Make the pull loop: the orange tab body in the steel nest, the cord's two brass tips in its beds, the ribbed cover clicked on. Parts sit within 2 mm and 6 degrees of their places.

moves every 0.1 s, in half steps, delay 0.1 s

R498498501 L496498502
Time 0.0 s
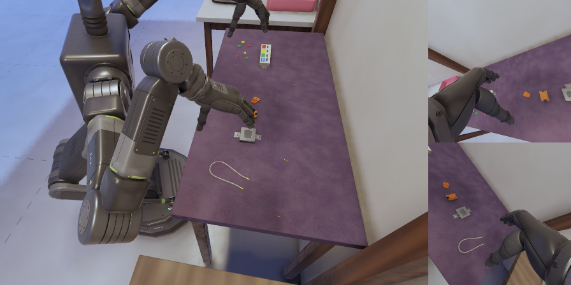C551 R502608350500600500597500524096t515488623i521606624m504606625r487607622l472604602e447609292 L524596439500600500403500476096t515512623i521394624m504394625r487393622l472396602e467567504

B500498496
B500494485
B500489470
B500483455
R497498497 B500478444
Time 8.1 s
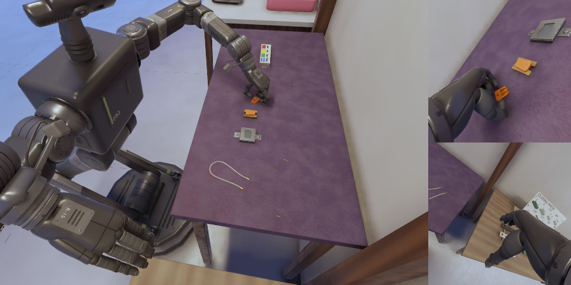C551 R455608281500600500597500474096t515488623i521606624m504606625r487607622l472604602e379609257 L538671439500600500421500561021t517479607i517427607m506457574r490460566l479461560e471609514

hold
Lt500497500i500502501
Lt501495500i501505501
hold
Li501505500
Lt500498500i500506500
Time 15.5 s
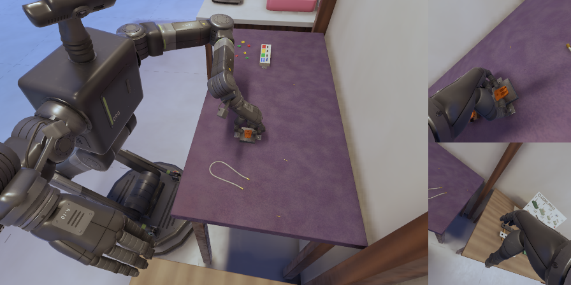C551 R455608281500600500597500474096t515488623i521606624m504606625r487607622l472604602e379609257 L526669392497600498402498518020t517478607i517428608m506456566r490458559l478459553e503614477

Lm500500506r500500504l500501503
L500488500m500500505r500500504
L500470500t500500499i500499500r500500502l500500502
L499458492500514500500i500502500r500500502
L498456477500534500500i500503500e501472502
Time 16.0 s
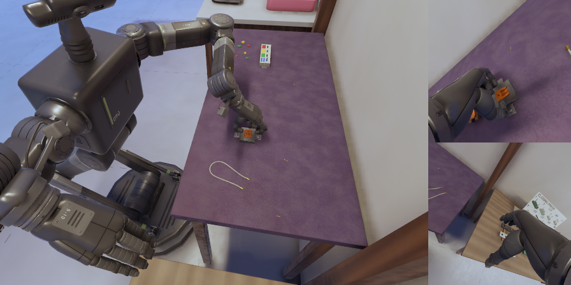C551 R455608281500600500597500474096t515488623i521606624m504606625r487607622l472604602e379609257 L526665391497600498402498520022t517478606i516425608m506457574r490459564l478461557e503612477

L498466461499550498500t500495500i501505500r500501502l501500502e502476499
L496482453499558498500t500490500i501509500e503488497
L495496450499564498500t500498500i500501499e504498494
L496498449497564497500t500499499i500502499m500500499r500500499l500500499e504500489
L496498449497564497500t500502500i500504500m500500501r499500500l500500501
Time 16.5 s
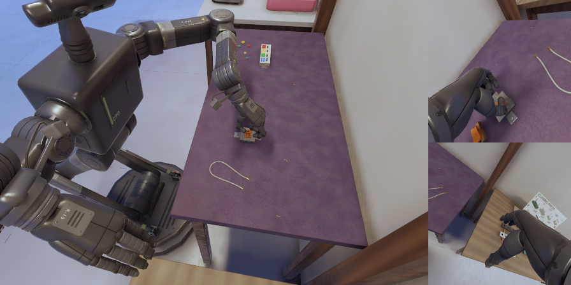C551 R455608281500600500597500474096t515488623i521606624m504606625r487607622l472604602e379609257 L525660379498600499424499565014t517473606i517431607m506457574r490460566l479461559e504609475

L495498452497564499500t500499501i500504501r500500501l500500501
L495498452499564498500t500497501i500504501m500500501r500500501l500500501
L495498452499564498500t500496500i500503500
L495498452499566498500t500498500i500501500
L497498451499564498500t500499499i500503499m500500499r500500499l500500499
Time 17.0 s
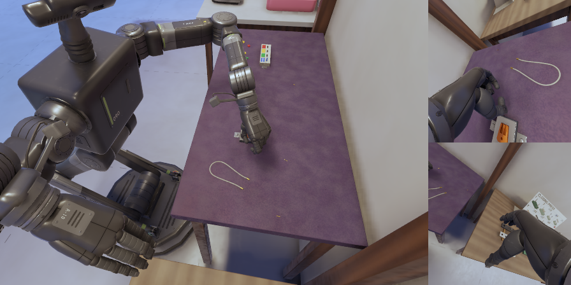C551 R455608281500600500597500474096t515488623i521606624m504606625r487607622l472604602e379609257 L524660366498600500471500596008t517470607i518436608m506457574r490460567l478461560e506610467

L497498451499564498500i500501500m500499500
L495498452499564498500i500502499
L495498452499566498500t501497499i501504499m500500499r500500499l501500499
L495498452499566498500t500499501i500499500m499500500r500500501l501500501
L494506452499562498500i500499501r500500501e502512409
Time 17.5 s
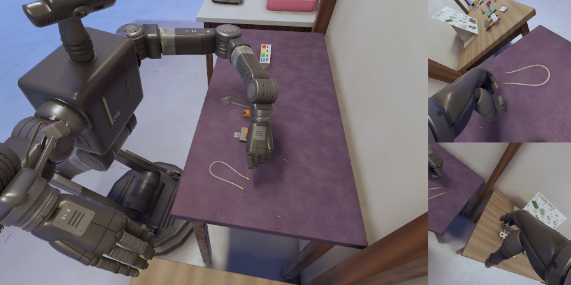C551 R455608281500600500597500474096t515488623i521606624m504606625r487607622l472604602e379609257 L524660353499600500527500596005t518468606i518439607m506457573r490460565l479461559e509615448

L495520456499556498500m500500501l500500501e497512411
L497530469499542498500
L498538486499524498500
L499530498
L500516504
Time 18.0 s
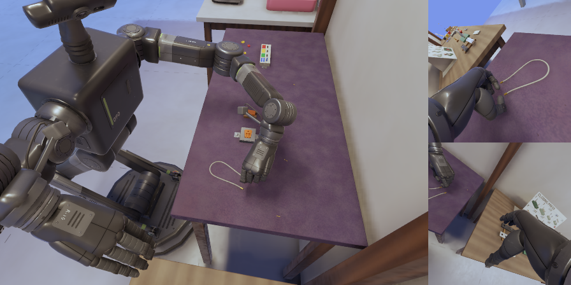C551 R455608281500600500597500474096t515488623i521606624m504606625r487607622l472604602e379609257 L523668345500600500555500584006t517469607i518437608m506457574r490460566l479461560e508619434

L499502503
hold
hold
hold
hold
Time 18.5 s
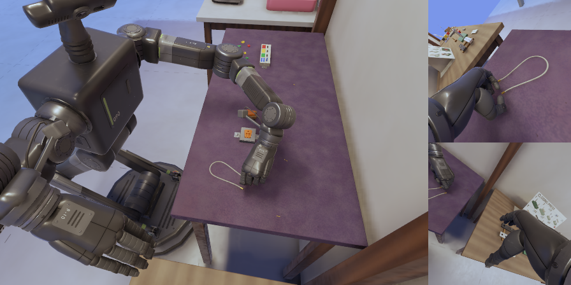C551 R455608281500600500597500474096t515488623i521606624m504606625r487607622l472604602e379609257 L523669345500600500555500584006t517469607i518437608m506457574r490460566l479461560e508620434

hold
L497508497
L496518495
L496522495
L497516499
L498508501
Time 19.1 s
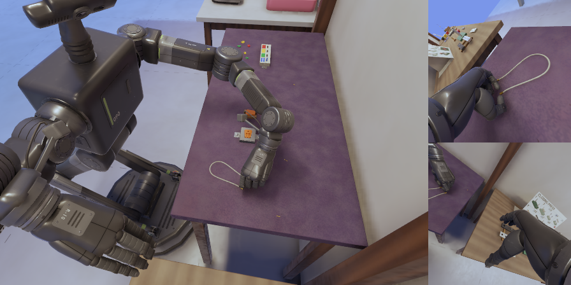C551 R455608281500600500597500474096t515488623i521606624m504606625r487607622l472604602e379609257 L523673344500600500555500584006t517469607i518438608m506457574r490460566l479461560e507622433

hold
Lt500497500i500503500
Lt500495500i500505500
L500502504
Li500505501
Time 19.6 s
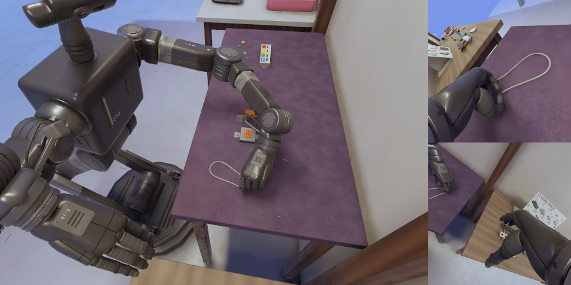C551 R455608281500600500597500474096t515488623i521606624m504606625r487607622l472604602e379609257 L523673344500600500555500584000t517464607i518442608m506457574r490460566l479461560e507622433

Li500505501
Lt500499499
Lt500498500i500505500
Lt500497500
L500500504t500496500i500501500
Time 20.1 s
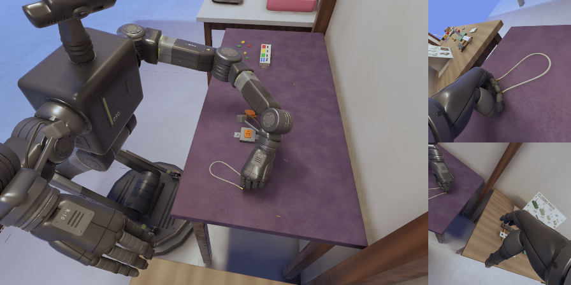C551 R455608281500600500597500474096t515488623i521606624m504606625r487607622l472604602e379609257 L523672344500600500555500584000t517462607i519447608m506457574r490460566l479461560e507622433

L500492504t500499499i500502499r500500499
L500484504t501498497i501504497m500500498r500500497l500500498
L499474503t501497497m500500497
L499472503t501495498i501506497m500500497r500500497l501500497
Lt501494498i501506497m500500497r500500497
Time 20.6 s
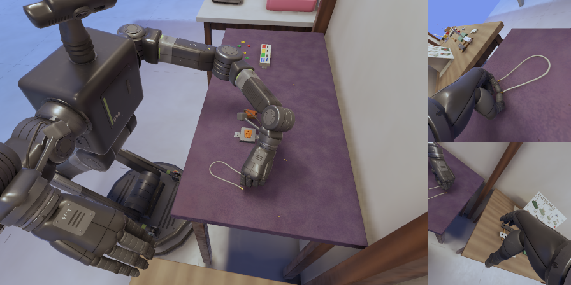C551 R455608281500600500597500474096t515488623i521606624m504606625r487607622l472604602e379609257 L523668344500600500555500584000t518462606i519447608m506457571r490460563l479461557e508620433

L499492503i501507496m500500497r500500497l501499497
Lt500494497m500500497r500500497
Lm500500497r500500497l500500498
Lm500500497r500499497l500500498
hold
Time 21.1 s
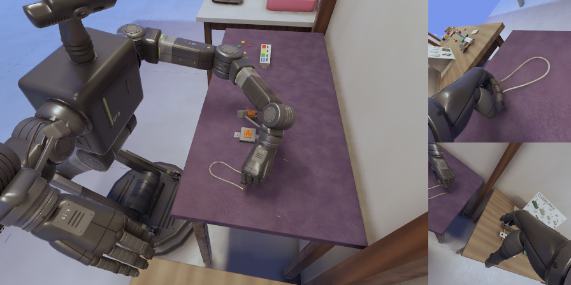C551 R455608281500600500597500474096t515488623i521606624m504606625r487607622l472604602e379609257 L523668344500600500555500584000t517462606i519447608m507456567r490460559l479460554e508620433

Lt501494497m500500497r500499498l500499498
hold
hold
L497480503500492500500m500499498r499499499l500499499
L496458506500482500500e507472521
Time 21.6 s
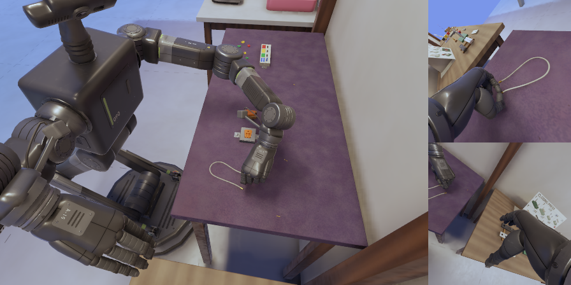C551 R455608281500600500597500474096t515488623i521606624m504606625r487607622l472604602e379609257 L523667344500600500553500585000t518462606i519447608m507456564r490459557l478459552e508620434

L495426509500468500500e510452537
L494402511500458500500r500499499e509440544
L494378511500448500500e506426546
L492366512498442501500e501412541
L493362514498440501500e495406537
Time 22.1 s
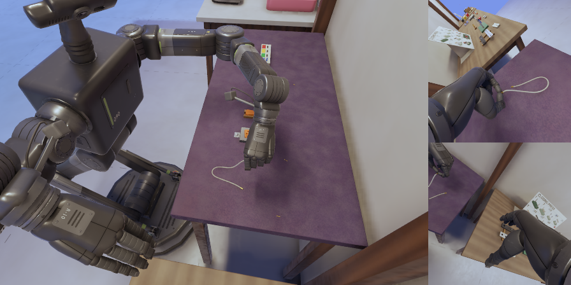C551 R455608281500600500597500474096t515488623i521606624m504606625r487607622l472604602e379609257 L522642347500600500518500598000t518462606i519447608m507455563r490457556l478458551e510603445

L491364515500440500500e488402527
L493362514500440500500e481398517
L491366515500440500500
L488374523501438502500
L482388532501438502500
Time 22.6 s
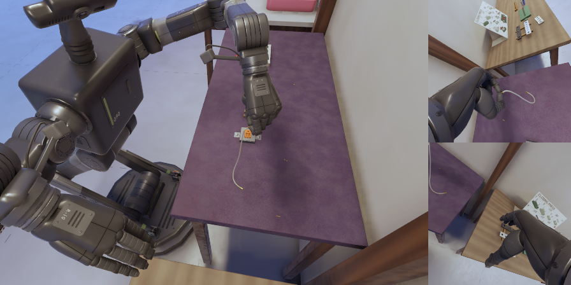C551 R455608281500600500597500474096t515488623i521606624m504606625r487607622l472604602e379609257 L520608350500600500466500594000t518462606i519447608m507455563r490457556l478458551e505578450

L476410548500438500500
L470432564500438500500e459428541
L462458581500438500500
L456476592500438500500
L451492599500438500500
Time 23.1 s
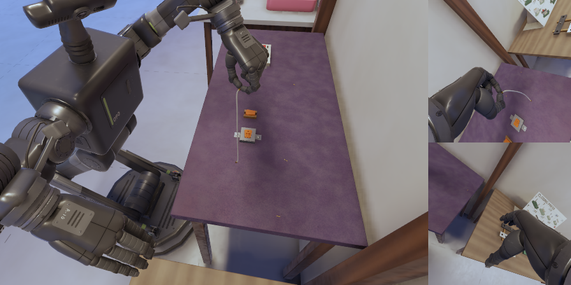C551 R455608281500600500597500474096t515488623i521606624m504606625r487607622l472604602e379609257 L511593370501600500419501558000t518462606i519447608m507455563r490457556l478458551e495562461

L449502600501438502500
L447514592501440502500e463470543
L448526570501444502500e469470523
L457544511501462502500e488474475
L470556448501482502500
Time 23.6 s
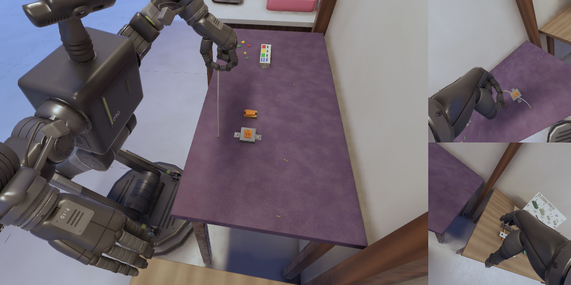C551 R455607282500600500597500474096t515488623i521606624m504606625r487607622l472604602e379609257 L499600383501600499402501518000t518462606i519447608m507455563r490457556l478458551e487555469

L480560408
L486556397
L486550397
L487548400500500500500e505504386
L496554405e502512394
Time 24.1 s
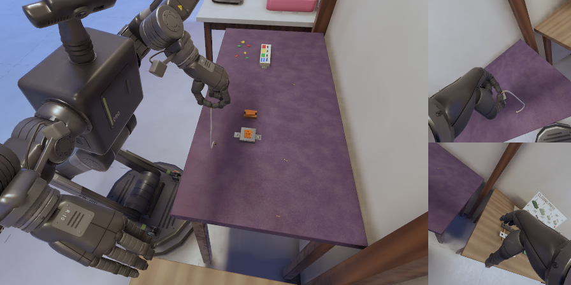C551 R455608281500600500597500474096t515488623i521606624m504606625r487607622l472604602e379609257 L495613357500600501401500517000t518462606i519447608m507455563r490457556l478458551e491554440

L509562413
L529574429
L548582447
L564584475502500499500
L571580501504500498500e523544487
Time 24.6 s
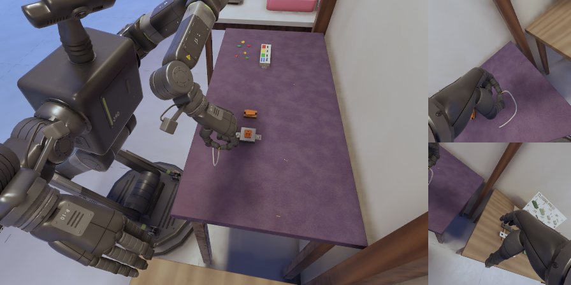C551 R455608281500600500597500474096t515488623i521606624m504606625r487607622l472604602e379609257 L506633343500600502401500517000t518462606i519447608m507455563r490457556l478458551e495565423

L575572530508500499500
L576562551512500497500
L570554567514500496500
L562552577514500496500
L544550588516500497500e516516545
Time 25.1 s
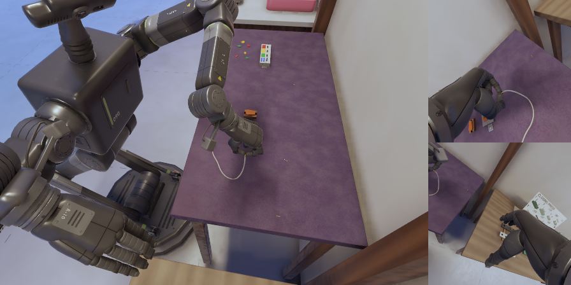C551 R455608281500600500597500474096t515488623i521606624m504606625r487607622l472604602e379609257 L522648355502599512401500517000t518462606i519447608m507455563r490457556l478458551e501573430

L529548597518500496500e513512547
L512546602520500495500e516522554
L503544604518500496500e515526557
L501540598518500496500
L501538590516500497500
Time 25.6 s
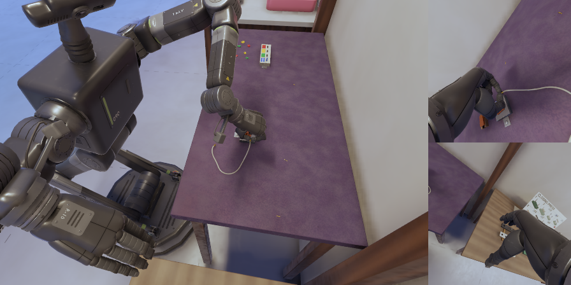C551 R455608281500600500597500474096t515488623i521606624m504606625r487607622l472604602e379609257 L526661383506596529402500517000t518462606i519447608m507455563r490457556l478458551e505578444

L501534570511500499500
L503528545
L501514522
hold
hold
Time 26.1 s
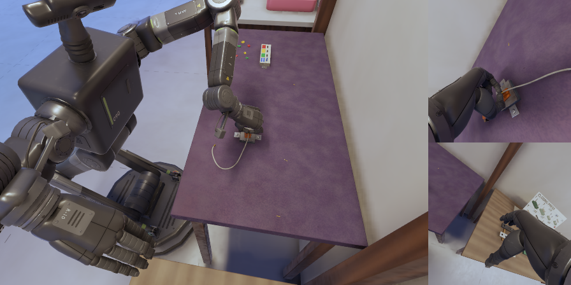C551 R455608281500600500597500474096t515488623i521606624m504606625r487607622l472604602e379609257 L527666391505595532402500517000t518462606i519447608m507455563r490457556l478458551e505580450

hold
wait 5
L501508502
L503514501
L503512501
Lt500496498i501505497
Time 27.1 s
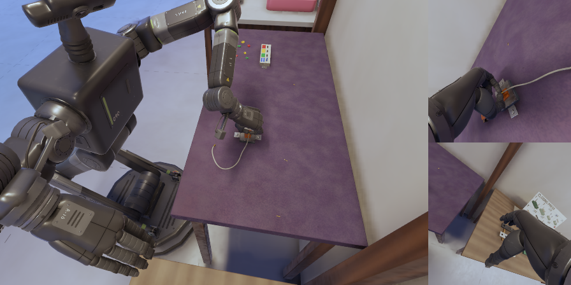C551 R455608281500600500597500474096t515488623i521606624m504606625r487607622l472604602e379609257 L527668391505595532402500517000t518462606i519448608m507455563r490457556l478458551e506582449

Lt500498499i500502499
Lt500501500i500499500
hold
Lt500502500i500498500
Lt500503500i499497500
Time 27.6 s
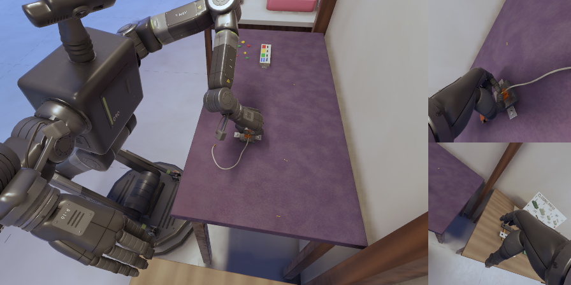C551 R455608281500600500597500474096t515488623i521606624m504606625r487607622l472604602e379609257 L527668391505595532402500517000t517463606i519447608m507455563r490457556l478458551e506582449

Lt500506500i499491500m500500502r500501501l500501501
Lt500506501i498489500m500501506r500503503l500500503
Lt500503500i499492500r500502506l500501504
Li500498500m500500506
L499496503i500501500m500500506r500500503l501502504
